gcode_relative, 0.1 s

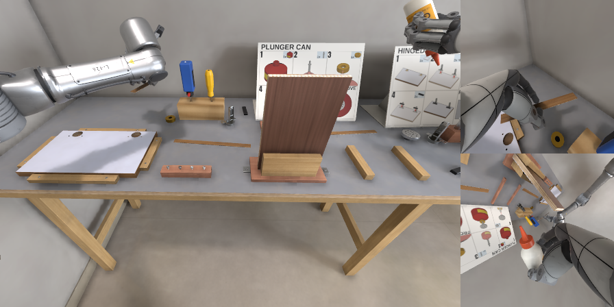R 705 -346 378, 95 30 7, -25 89 -38, 37, tips 14 24 134, 25 77 135, 7 78 135, -11 72 131. L 809 400 172, 47 -7 -88, -19 -98 -3, 4, tips 17 -36 122, 18 -65 124, 7 -47 73, -11 -45 65. Base. Camera 140 11 453, 75 10 -65, 13 -99 0

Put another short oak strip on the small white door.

T1 G91 G1 X0.0 Y0.0 Z0.0 A0.0 B0.0 C0.0 S21.8
T2 G91 G1 X-13.6 Y-14.0 Z11.3 A-0.1 B0.0 C-3.7 S0.0
T2 M100 (thumb) 0.0 -0.9 0.0
